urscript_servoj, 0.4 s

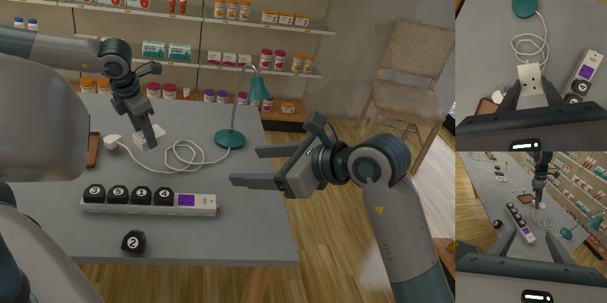R joints 66 14 -40 114 -94 82 -19, 520 118 264, -1 83 -56, 97 15 21, 80. L joints -37 103 38 119 -93 71 33, 535 484 119, 32 1 -95, -10 -99 -4, 54. Torso joints 598. Camera 57 -197 691, 63 51 -59, 69 -71 13
servoj([1.1463, 0.2435, -0.6909, 1.9836, -1.6476, 1.4364, -0.3259]) # right
rq_move(95) # right
servoj([-0.6467, 1.7894, 0.6650, 2.0789, -1.6294, 1.2374, 0.5755]) # left
rq_move(147) # left
set_torso([0.598])

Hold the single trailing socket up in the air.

servoj([1.2474, 0.1183, -0.8211, 1.8973, -1.6984, 1.4955, -0.3526]) # right
servoj([-0.5798, 1.7001, 0.6777, 2.2391, -1.6460, 1.2163, 0.3044]) # left
rq_move(166) # left
